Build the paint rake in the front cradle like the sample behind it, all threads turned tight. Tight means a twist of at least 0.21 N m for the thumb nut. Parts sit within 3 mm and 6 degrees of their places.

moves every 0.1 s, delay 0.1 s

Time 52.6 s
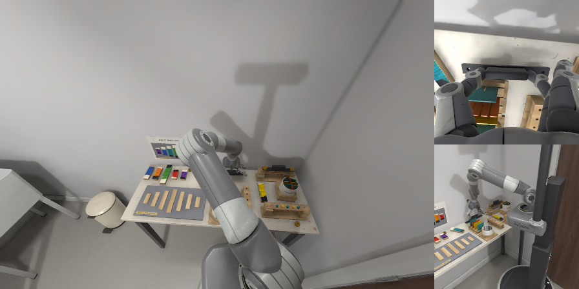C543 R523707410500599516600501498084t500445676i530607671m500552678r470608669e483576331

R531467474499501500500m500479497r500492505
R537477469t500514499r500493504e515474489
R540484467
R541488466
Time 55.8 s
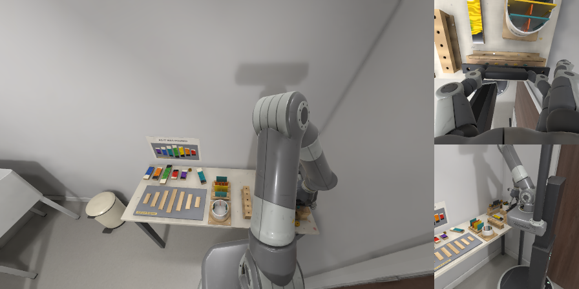C543 R602688344501599515600500493084t500445676i530607671m500552678r470598675e536546322

R500505500
R500505500
R500505500
R500505500e500505506
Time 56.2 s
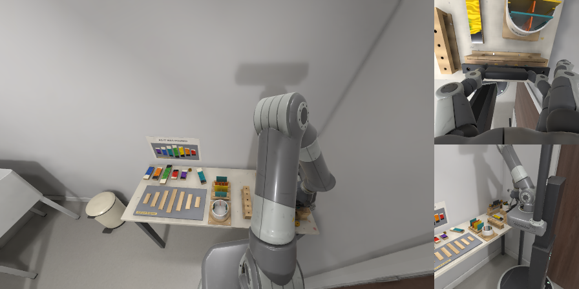C543 R602691344501599515600500493084t500445676i530607671m500552678r470598675e537547324

R500505500
R500505500
R500505500
R500505500
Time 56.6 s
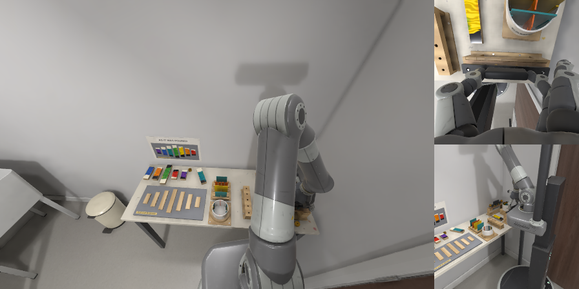C543 R602694344501599515600500493084t500445676i530607671m500552678r470598675e538549327

R500505500
R500504500
hold
hold
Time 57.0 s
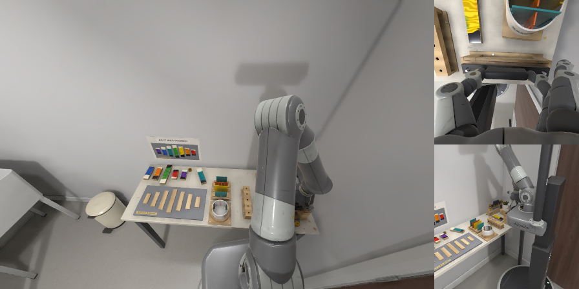C543 R602696344501599515600500493084t500445676i530607671m500552678r470598675e539550328

hold
Rt500507500i500501500m500489499
Rt500499500m500499500
Rt500498500m500501500
Rt500497500i500500501m500502500
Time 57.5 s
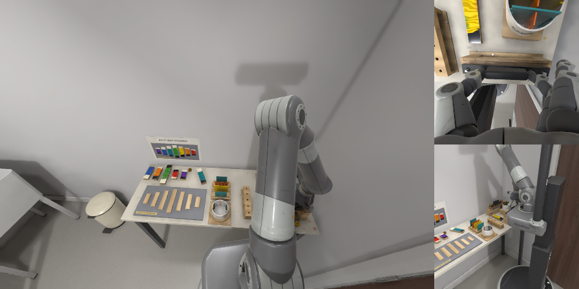C543 R602696344501599515600500493086t500444676i530606671m500553678r470598675e539550328

Rt500497500i500500501m500503500
Rt500493500i500504497m500508500r500508496
Rt500492500i500509494m500509500r500516491
Rt500494500i500512492r500516490
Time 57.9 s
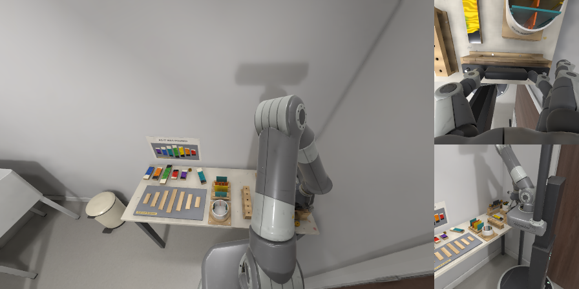C543 R602696344501599515600500493097t500439676i530608670m500559678r470602673e539550328

Ri500512491m500503500r500511492
Ri500509493r500505496
Rr500506495
Ri500504496r500507495
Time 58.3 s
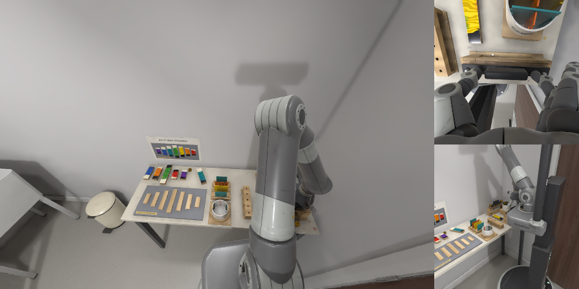C543 R602696344501599515600500493105t500435676i530620661m500563678r470612667e539550328

R500497500
R500491500r500511491
R500483500r500506494
R499477499r500505495
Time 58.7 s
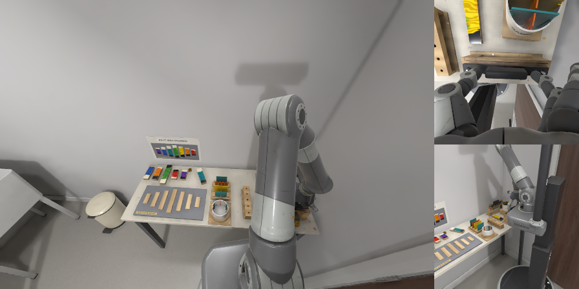C543 R602694344501599515600500493105t500434676i530624657m500563678r470619662e538549326

R499477499
R500482500
R501489501
R500495501
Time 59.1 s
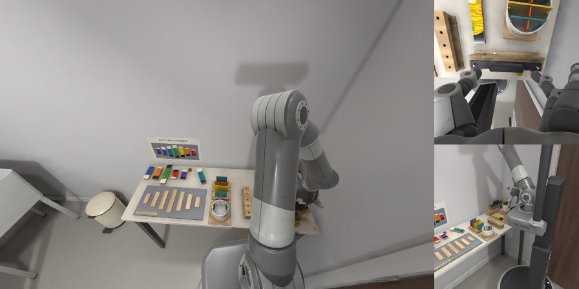C543 R602684344501599515600500493106t500434676i530624657m500563678r470624657e534544320

hold
hold
hold
R492501504t500508500m500492500
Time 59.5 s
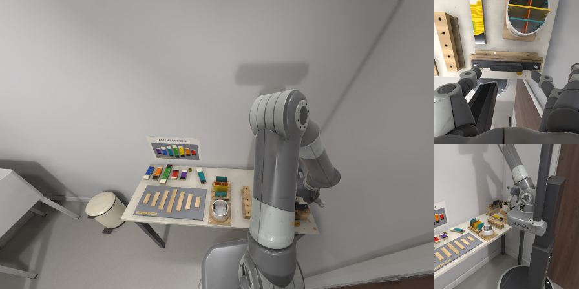C543 R601683344501599515600500493106t500434676i530624657m500563678r470624657e534543319

R481503510501501500500t500512500m500488500
R469505516501503500500m500488500
R459506521501504500500t500507500m500488500
R453506524502504500500t500505500m500488500
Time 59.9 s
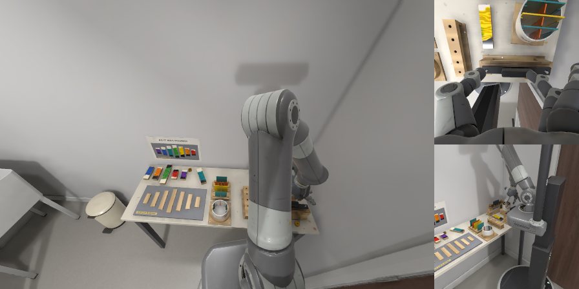C543 R591685350502599516600500490084t500444676i530624657m500552678r470624657e529543318

R451507525503505500500t500505500m500488500e466502494
R451507525503506500500t500508500m500488500
R451507525503506499500t500511500m500488500
R451507525503506499500t500512500m500495500
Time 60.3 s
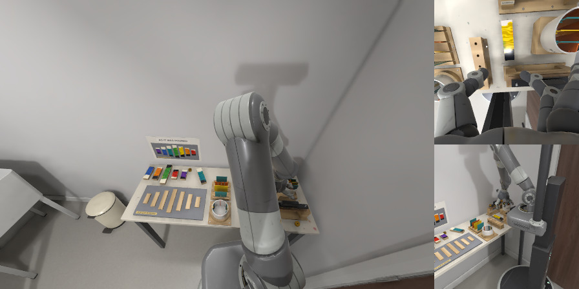C543 R570688361504598519598500482064t500451676i530624657m500538678r470624657e514544316

R451507525503506500500t500512500m500495500
R451507526504507500500t500512500m500497500
R450507526504507499500t500502499i500499501m500493498r500499501
R450506525504507499500t500503500i500501500m500498500r500501500
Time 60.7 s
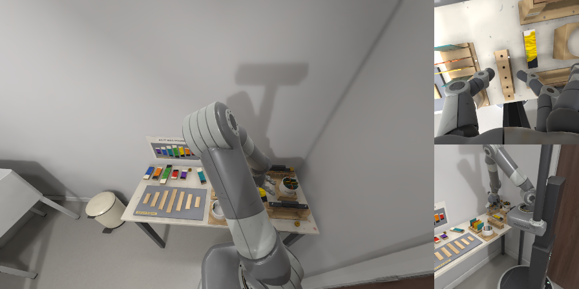C543 R545691373508597524595499470043t500464676i530624657m500530678r470624657e492550311

R450506525504507499500t500503499i500500501m500496499r500500501
R451507526504508499500t500509498i500495505m500490497r500495505e455526487
R451507526504508499500t500501500i500499500m500499500r500499501e454531486
R450507525504508499500t500501501i500501499m500504502r500501499e456534484
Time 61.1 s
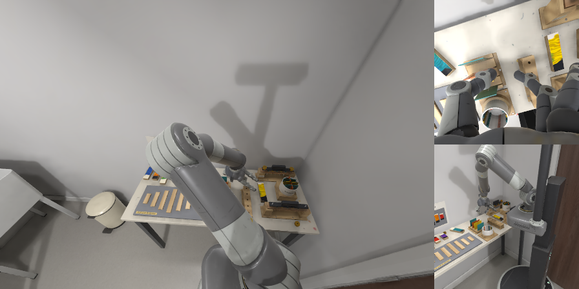C543 R525694383512595527592499460032t500468675i530622659m500523676r470622659e477558307

R450507525504508499500t500499501m500507502e459537483
R451507526503507499500e463540484
R451507526503507499500r500502498
R451507526504507498500
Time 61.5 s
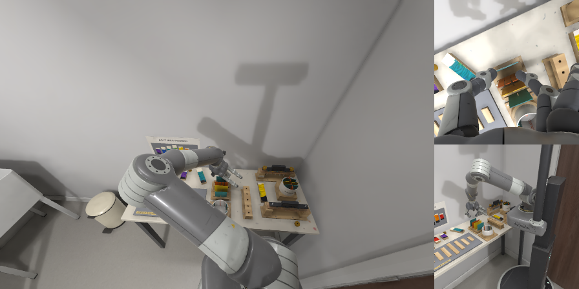C543 R500698396519594530585500448039t500468676i530624657m500530678r470623658e455580298

R451507525504507498500
R451507525503507499500
R452507526503507499500
R451508526503506498500
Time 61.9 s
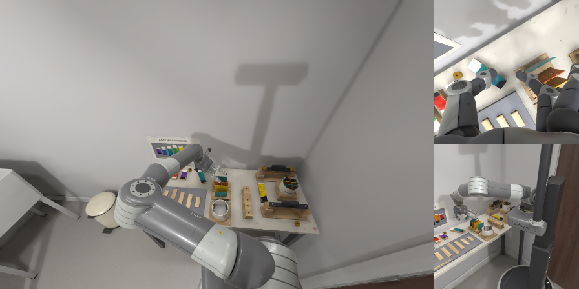C543 R478701407525592532579500439039t500468676i530624657m500530678r470623659e446600295

R450507526503506498500r500503497
R451507526503505499500
R452509526502504500500
R456512525502504500500
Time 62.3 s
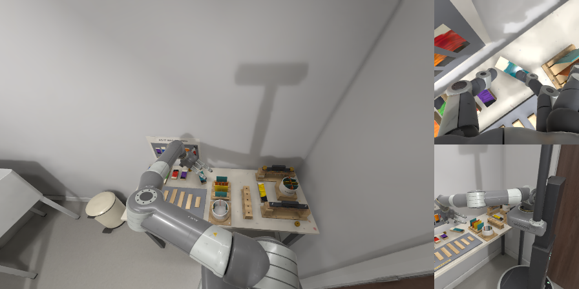C543 R459704417530590532574499433039t500468676i530624657m500530678r470623659e445613299

R461516522502503500500
R474519514502502500500
R487519507
R496512503
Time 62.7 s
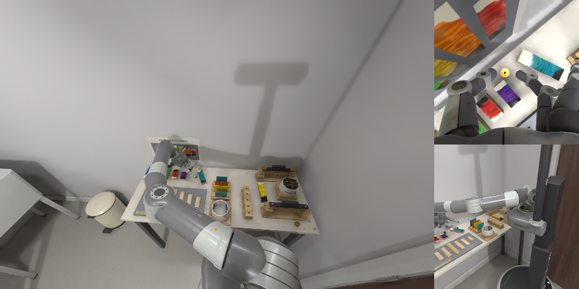C543 R445711424534589532570499429039t500468676i530624657m500530678r470622659e450627309

hold
hold
hold
hold
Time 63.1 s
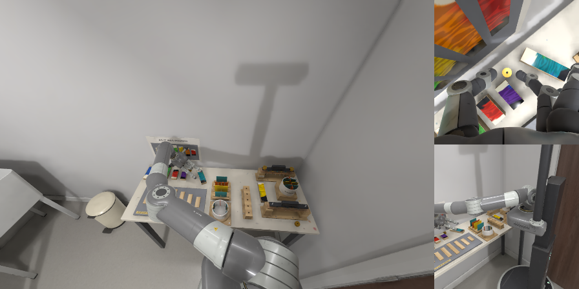C543 R444713425533589533570500429039t500468676i530624657m500530678r470622659e450629311

hold
R501508500
R502517500
R502522500
R501522500
